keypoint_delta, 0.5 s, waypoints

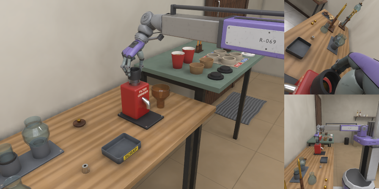R -47 387 984, 1 100 0, -78 1 -63, 52, tips 15 13 122, 24 81 123, 6 80 122, -8 29 64, -17 31 57. Base. Camera 620, -1 46 89, 100 3 0

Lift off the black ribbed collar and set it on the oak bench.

R451478459496500476502499525t502528493i498482498m500486496r500500498l500500501 B500500500
